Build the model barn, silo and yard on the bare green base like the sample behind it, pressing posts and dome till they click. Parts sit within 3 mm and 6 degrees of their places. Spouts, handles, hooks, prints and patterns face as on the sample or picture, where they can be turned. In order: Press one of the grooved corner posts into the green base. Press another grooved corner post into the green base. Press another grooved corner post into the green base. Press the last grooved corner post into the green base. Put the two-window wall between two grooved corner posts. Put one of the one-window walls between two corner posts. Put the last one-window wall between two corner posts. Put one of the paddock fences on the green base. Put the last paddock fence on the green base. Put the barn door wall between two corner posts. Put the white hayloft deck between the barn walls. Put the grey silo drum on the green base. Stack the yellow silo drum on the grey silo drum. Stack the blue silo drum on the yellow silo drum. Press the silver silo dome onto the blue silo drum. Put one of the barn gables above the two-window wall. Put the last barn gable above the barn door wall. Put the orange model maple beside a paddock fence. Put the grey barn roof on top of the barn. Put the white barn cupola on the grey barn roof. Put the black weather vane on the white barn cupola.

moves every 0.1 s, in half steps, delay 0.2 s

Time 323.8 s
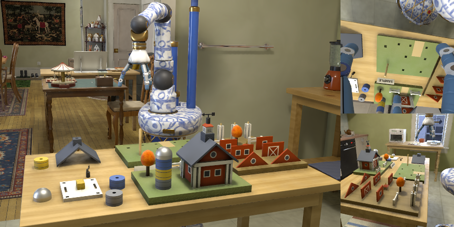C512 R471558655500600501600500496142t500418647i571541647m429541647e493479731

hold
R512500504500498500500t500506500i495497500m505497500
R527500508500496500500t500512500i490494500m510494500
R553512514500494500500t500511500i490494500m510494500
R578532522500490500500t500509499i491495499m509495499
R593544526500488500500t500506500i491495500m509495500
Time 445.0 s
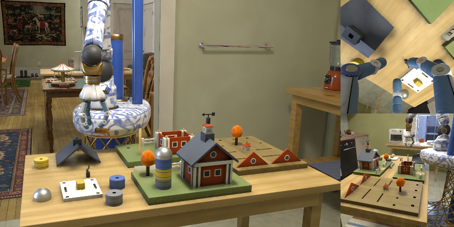C512 R433588590498600499556500417044t500470647i526515647m474515646e432465648

R505524450500460500500
R505526450500460500500
R505526450498460500500
R505526450498462500500
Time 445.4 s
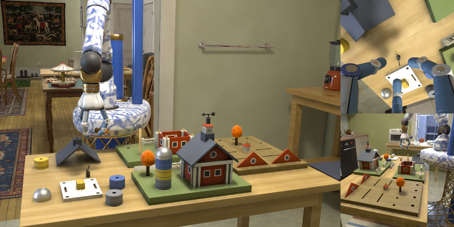C512 R434593580499600500577501436045t500469647i526515647m473515646e434470636

R505524450500462500500
R505526452500460500500
R505526452500460498500
R505526450500462498500
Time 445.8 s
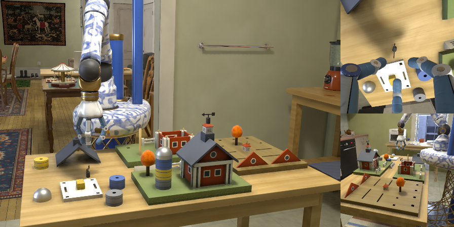C512 R435598569499600500592501460045t500469647i526515647m473515646e433476626

R503526450500462500500
R505526452498460500500
R505524452498460500500
R505524450498462500500
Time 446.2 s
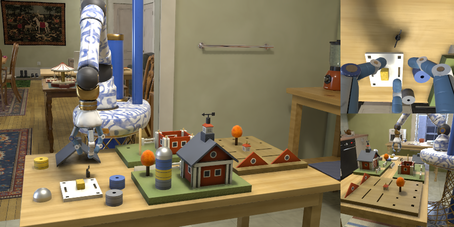C512 R436604559499600501599501488045t500469647i526515647m473515646e431483617

R505526450500462500500
R505526450500462500500
R505526454498462498500
R503526464498470498500
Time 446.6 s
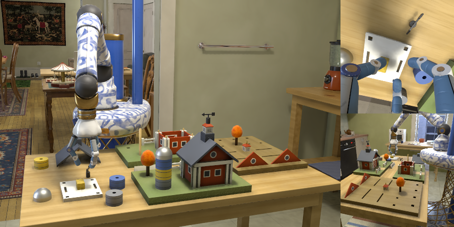C512 R437609549500600501599500516045t500469647i526515647m473515646e429491609

R502526476498480500500
R502518486498490500500
hold
R500500500500500500500
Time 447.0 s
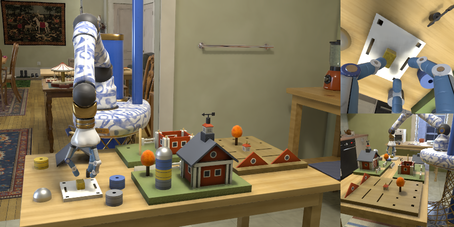C512 R438615542500600500594500535045t500469647i526515647m473515646e427499603

hold
hold
Rt500491500i492495500m508495500
hold
hold
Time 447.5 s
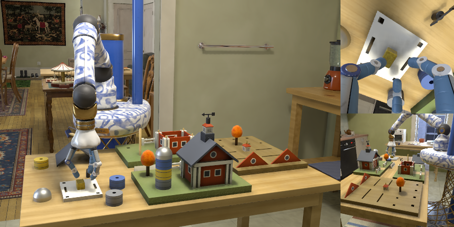C512 R438615541500600500594500535045t500469647i526515647m474515646e427500602

hold
hold
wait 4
R492500497
R487500492
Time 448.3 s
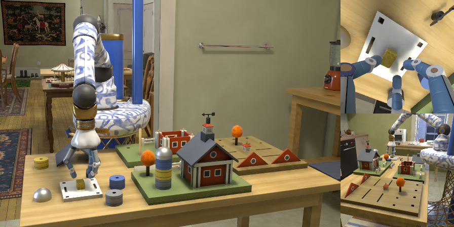C512 R438615541500600500594500535039t500461647i518510647m481510646e427500602

R489500494
R494500497
hold
hold
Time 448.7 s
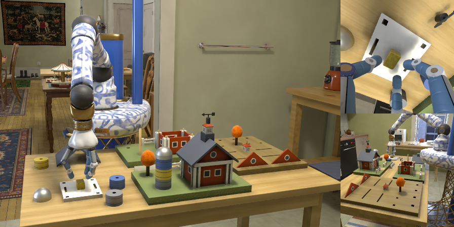C512 R436615540500600500594499535039t500460647i518510647m481510646e426501602

R500514500e511506496
R500528500500502500500e511516492
R500536500e506522489
R500534500e500522488
R500520500
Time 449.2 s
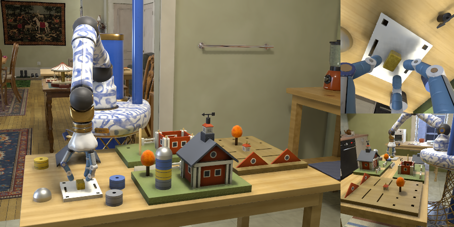C512 R436618540500600500594500535039t500460647i518510647m481510646e427503601

hold
hold
hold
R500500500t500510500i492495500m508496500
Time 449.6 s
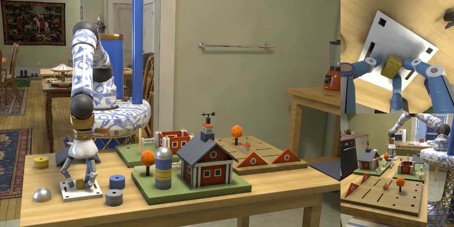C512 R436623540500600500594499534039t500460647i518510647m481510646e427506599

Rt500513500
Ri493496500
Rt500507500m504498500
Rt500509499i495497499m505496500
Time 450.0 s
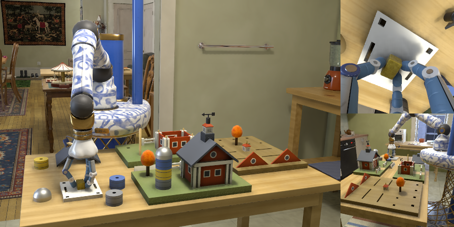C512 R436623540500600500594500534024t500469647i513507647m487508647e427506599

Rt500512497i494495497m507494499
Rt500514496i493493496m508492498
Rt500515494i493491494m508490495
Rt500516492i493489493m507489493
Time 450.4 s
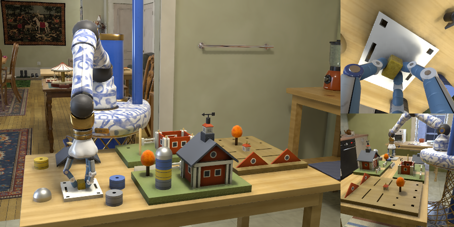C512 R436623540500600500594500534021t500472648i511508648m490508648e427505599

Rt500517491i493488492m502489494
hold
hold
R500496500
R500492500t500503501i502497502m500498500
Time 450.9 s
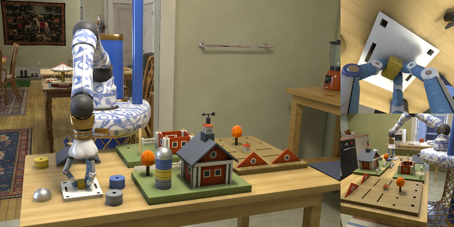C512 R436623540500600500594500534019t500472646i509507646m490507647e427506599

R500488500t500504501i503496503m501497500
R502482502t500507501i502494503m501495500
R507460509500504500500t500511499i502492502m502493499
R517436521500510500500t500513496i500492499m501492498
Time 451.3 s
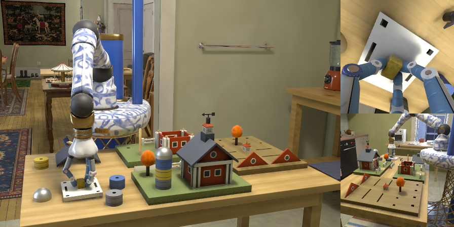C512 R436622540500600500594500534021t500470648i511508647m489508647e427505600

R532426541500520500500t500516492i499491495m501491496
R548432558500528500500
R559442569502532500500
R562450576502536500500t500505498i498499498m499498500
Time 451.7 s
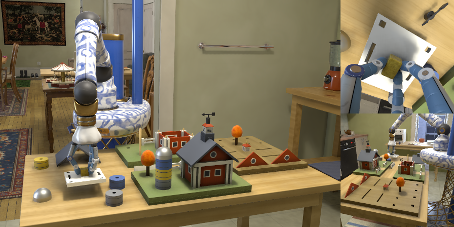C512 R439611545500600500596500527020t500471649i511506649m490507647e429496606

R563456578502538500500t500507497i496499497m499497500
R565458578502538500500t500509496i496498496m499495499
R563458578502538500500t500512496i496495497m500494499
R563456578502538500500t500513496i497492498m501492498
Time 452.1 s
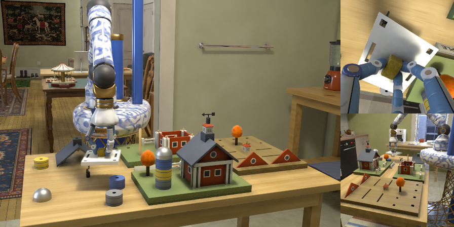C512 R452600560500600500600500503021t500471647i510508647m489508647e437483618

R563456578502538500500t500514495i499489498m502490497
R565458578502538500500
R565460578502538500500
R563466578500538500500t500503500i502496501m503498499
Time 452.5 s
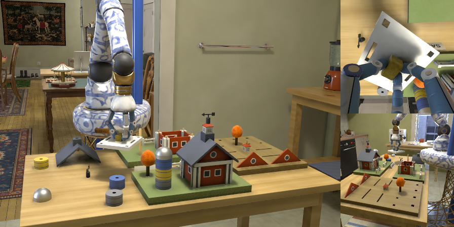C512 R465591576500600500597500475020t500472647i509508646m488507647e443474632

R563474578500536500500t500505499i502494500m504497498
R565484578502536500500t500507499i503493501m504495498
R565492578502538498500t500511497i501492499m503493497
R563498578502538498500t500514496i499492498m502492497
